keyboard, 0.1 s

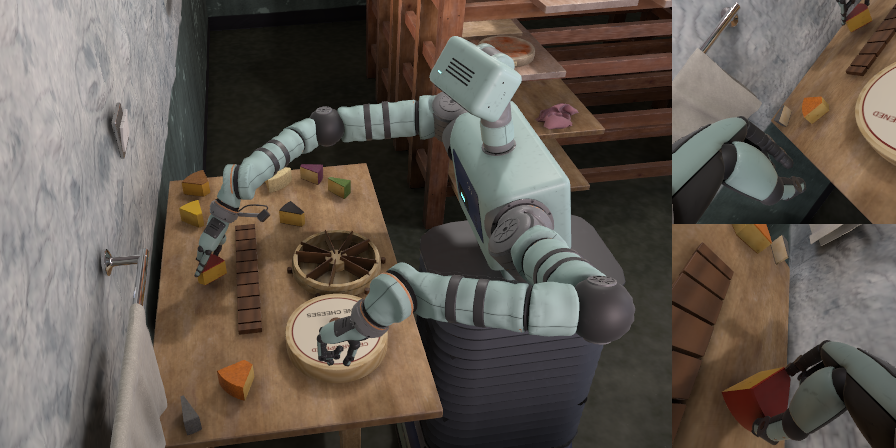R -309 1006 1133, -28 95 14, -45 0 -89, 36, tips 13 9 105, 13 78 107, 5 37 55. L -14 903 758, 0 100 0, 100 0 -3, 6, tips 13 -26 105, 13 -53 105, 5 -37 62. Base. Camera 1098, -1 62 78, 100 2 0

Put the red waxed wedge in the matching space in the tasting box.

R> d26 r5 w11 q7 x15 L> x1
